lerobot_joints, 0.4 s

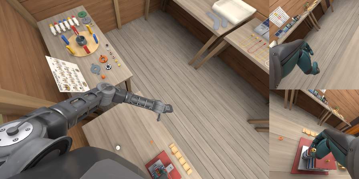R joints -10 55 -100 115 143 97 -24, -10 -273 148, 1 1 -100, 68 -73 0, 21, tips 13 28 125, 24 63 126, 6 65 126, -10 40 66. L joints 46 3 -97 68 31 -34 30, 411 -164 157, 0 0 -100, -51 86 0, 18, tips 17 -24 107, 17 -70 108, 6 -43 74, -10 -40 66. Torso joints 739. Base. Camera 208 24 996, 30 15 -94, 44 -90 0
{"right_j1.pos": -9.9, "right_j2.pos": 54.9, "right_j3.pos": -100.5, "right_j4.pos": 115.3, "right_j5.pos": 142.8, "right_j6.pos": 97.0, "right_j7.pos": -23.7, "right_grip.pos": 22, "right_thumb_x.pos": 13.5, "right_thumb_y.pos": 27.9, "right_thumb_z.pos": 124.7, "right_index_x.pos": 23.5, "right_index_y.pos": 62.9, "right_index_z.pos": 125.5, "right_middle_x.pos": 6.3, "right_middle_y.pos": 65.0, "right_middle_z.pos": 125.8, "right_ring_x.pos": -10.0, "right_ring_y.pos": 40.3, "right_ring_z.pos": 66.4, "left_j1.pos": 46.0, "left_j2.pos": 3.1, "left_j3.pos": -97.4, "left_j4.pos": 68.1, "left_j5.pos": 31.3, "left_j6.pos": -33.5, "left_j7.pos": 29.6, "left_grip.pos": 19, "left_thumb_x.pos": 17.4, "left_thumb_y.pos": -23.8, "left_thumb_z.pos": 106.6, "left_index_x.pos": 17.2, "left_index_y.pos": -70.1, "left_index_z.pos": 107.9, "left_middle_x.pos": 6.0, "left_middle_y.pos": -43.4, "left_middle_z.pos": 74.1, "left_ring_x.pos": -9.8, "left_ring_y.pos": -40.3, "left_ring_z.pos": 65.7, "t1.pos": 739.3, "forward.pos": 0.0, "left.pos": 0.0, "turn_left.pos": 0.0}

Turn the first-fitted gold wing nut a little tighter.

{"right_j1.pos": -12.5, "right_j2.pos": 54.1, "right_j3.pos": -95.5, "right_j4.pos": 116.1, "right_j5.pos": 148.4, "right_j6.pos": 98.6, "right_j7.pos": -18.4, "right_grip.pos": 7, "right_thumb_x.pos": 24.0, "right_thumb_y.pos": 45.2, "right_thumb_z.pos": 119.8, "right_index_x.pos": 23.5, "right_index_y.pos": 62.5, "right_index_z.pos": 125.8, "right_middle_x.pos": 5.3, "right_middle_y.pos": 52.4, "right_middle_z.pos": 120.8, "right_ring_x.pos": -9.4, "right_ring_y.pos": 40.3, "right_ring_z.pos": 65.8, "left_j1.pos": 46.0, "left_j2.pos": 3.0, "left_j3.pos": -97.4, "left_j4.pos": 68.1, "left_j5.pos": 31.2, "left_j6.pos": -33.5, "left_j7.pos": 29.7, "left_grip.pos": 19, "left_thumb_x.pos": 18.0, "left_thumb_y.pos": -24.0, "left_thumb_z.pos": 107.4, "left_index_x.pos": 17.2, "left_index_y.pos": -70.1, "left_index_z.pos": 107.8, "left_middle_x.pos": 6.1, "left_middle_y.pos": -43.4, "left_middle_z.pos": 73.6, "left_ring_x.pos": -9.8, "left_ring_y.pos": -40.1, "left_ring_z.pos": 65.6, "t1.pos": 739.4, "forward.pos": 0.0, "left.pos": 0.0, "turn_left.pos": 0.0}
